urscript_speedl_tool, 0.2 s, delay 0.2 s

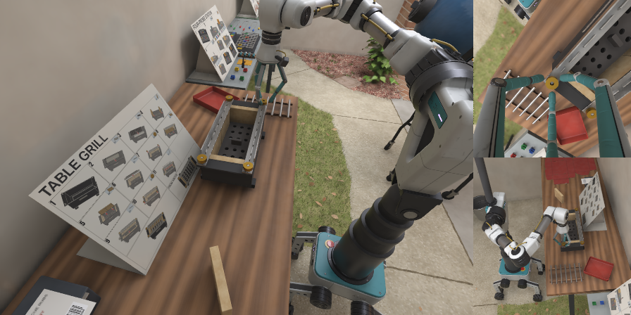R 113 458 778, 0 100 0, -100 0 2, 37, tips 0 -25 199, 22 12 200, -21 12 199. Base. Camera 1462, 2 70 71, 100 -3 0

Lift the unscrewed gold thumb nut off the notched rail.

speedl(in_tool([-0.002, 0.000, 0.002, 0.00, 0.00, 0.00]), a=5)
rq_move(202)
set_thumb([0.000, 0.000, 0.000])
set_index([0.000, 0.000, 0.000])
set_middle([0.000, 0.000, 0.000])
set_base([0.000, 0.000, 0.00])
